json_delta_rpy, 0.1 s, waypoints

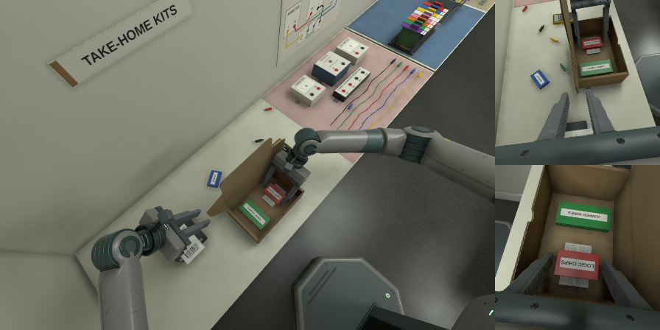R 627 -56 32, 0 52 -86, 100 -1 0, 92. L 702 206 204, 0 -56 -83, -100 0 0, 32. Base. Camera 483 179 867, 33 -27 -90, -71 -70 -5

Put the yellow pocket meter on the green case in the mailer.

{"right": {"position": {"x": -0.3, "y": -0.8, "z": 36.2}, "rotation": {"roll": 0.3, "pitch": -3.3, "yaw": -6.2}}, "left": {"position": {"x": -0.1, "y": -0.5, "z": 0.5}}, "base": {"forward": 0.1, "left": 0.1, "turn_left": 0.0}}
